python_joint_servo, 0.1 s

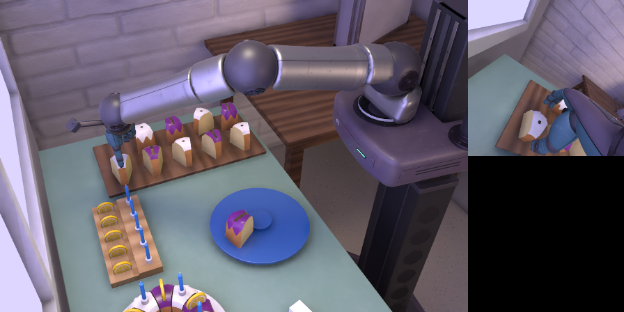R joints -6 77 -43 57 6 48 81, 670 -252 102, 0 0 -100, 0 -100 0, 75, tips 15 2 125, 24 92 126, 6 91 125, -10 40 66, -21 39 59. Torso joints 818. Base. Camera 658 795 945, -21 -73 -65, -96 29 0
arm.servo_j([-0.107, 1.335, -0.751, 0.996, 0.108, 0.833, 1.418])
arm.gripper.move(0.075)
arm.move_thumb(0.015, 0.002, 0.125)
arm.move_index(0.024, 0.092, 0.126)
arm.move_middle(0.006, 0.091, 0.125)
arm.move_ring(-0.010, 0.040, 0.066)
arm.move_little(-0.021, 0.039, 0.059)
torso.move(0.818)
base.move(0.000, 0.000, 0.000)

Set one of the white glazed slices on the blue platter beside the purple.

arm.servo_j([-0.107, 1.352, -0.750, 0.993, 0.110, 0.818, 1.427])
arm.move_index(0.024, 0.092, 0.125)
